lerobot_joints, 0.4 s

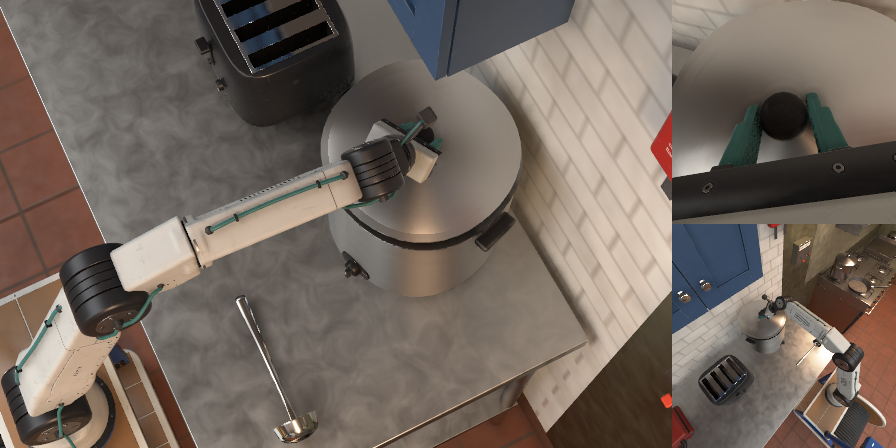R joints 2 22 70 27 52 138, 999 23 369, 60 34 -72, 49 -87 0, 43. Camera 552 -636 2069, 14 32 -94, 90 -44 -2
{"j1.pos": 2.1, "j2.pos": 21.8, "j3.pos": 70.1, "j4.pos": 27.4, "j5.pos": 52.2, "j6.pos": 138.4, "grip.pos": 39}

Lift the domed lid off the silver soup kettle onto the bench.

{"j1.pos": 1.0, "j2.pos": 18.7, "j3.pos": 70.8, "j4.pos": 26.0, "j5.pos": 53.8, "j6.pos": 140.9, "grip.pos": 30}
